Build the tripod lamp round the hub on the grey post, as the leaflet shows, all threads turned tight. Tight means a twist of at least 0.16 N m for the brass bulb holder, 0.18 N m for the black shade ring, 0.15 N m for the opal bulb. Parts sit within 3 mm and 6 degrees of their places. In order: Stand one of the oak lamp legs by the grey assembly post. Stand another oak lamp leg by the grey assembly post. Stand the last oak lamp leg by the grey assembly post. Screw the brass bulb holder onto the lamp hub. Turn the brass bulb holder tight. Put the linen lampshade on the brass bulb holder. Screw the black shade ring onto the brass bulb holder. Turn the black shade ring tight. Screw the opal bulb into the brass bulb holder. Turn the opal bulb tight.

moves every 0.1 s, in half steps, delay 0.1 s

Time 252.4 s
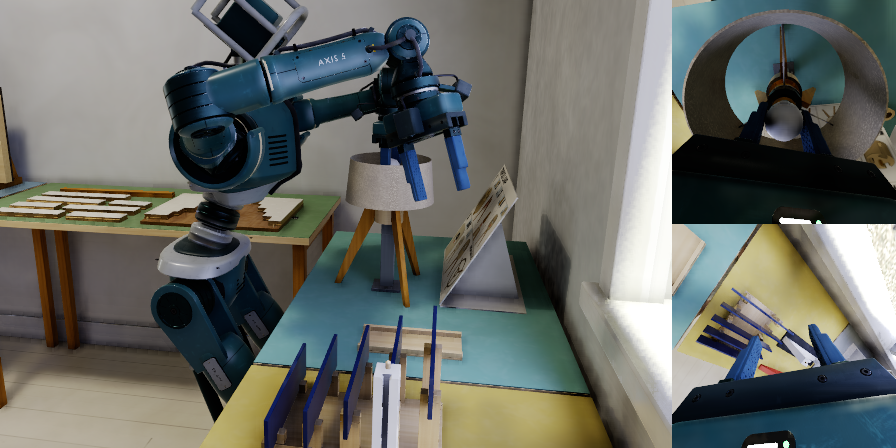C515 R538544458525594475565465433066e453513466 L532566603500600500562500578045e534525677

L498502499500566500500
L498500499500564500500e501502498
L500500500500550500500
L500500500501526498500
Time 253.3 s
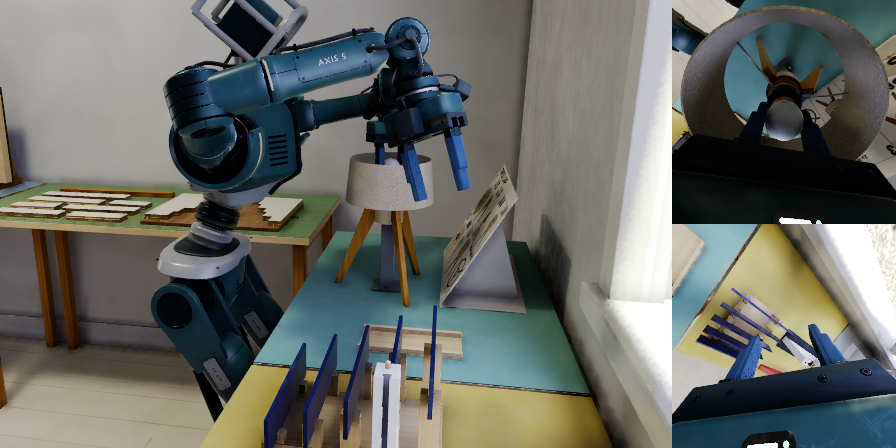C515 R538544458525594475565465433066e453513466 L531566603500600500591500542044e534526677

L500500500500530500500
L500500500500522500500
hold
hold
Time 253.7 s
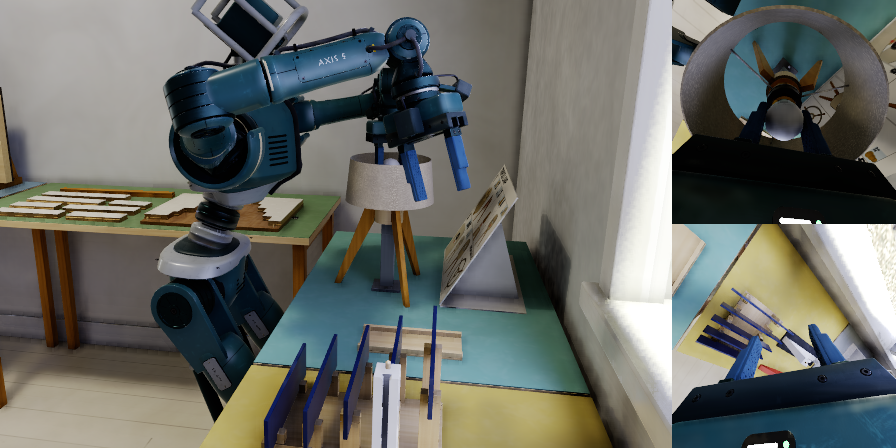C515 R538544458525594475565465433066e453513466 L531566603500600499595500530044e534527677

L500500500500498500500
L500500500500492500500
hold
hold
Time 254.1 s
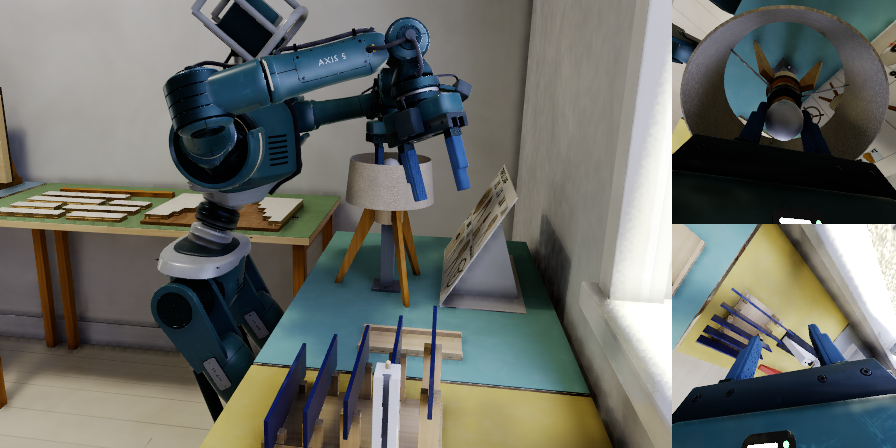C515 R538544458525594475565465433066e453513466 L531566603500600500594500533044e534527677

L500500500500498500518
hold
L500500500500500500500
hold
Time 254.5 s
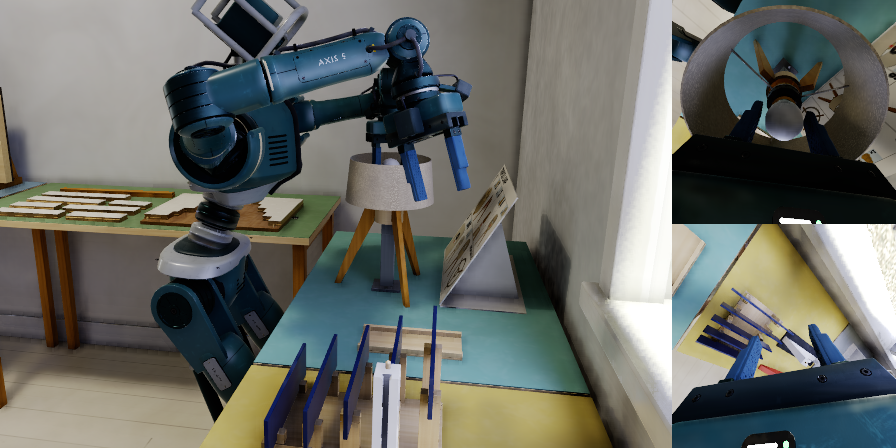C515 R538544458525594475565465433066e453513466 L531566603500600500594500534062e534527677

L500498500
L500486500
L500472500
L498452499
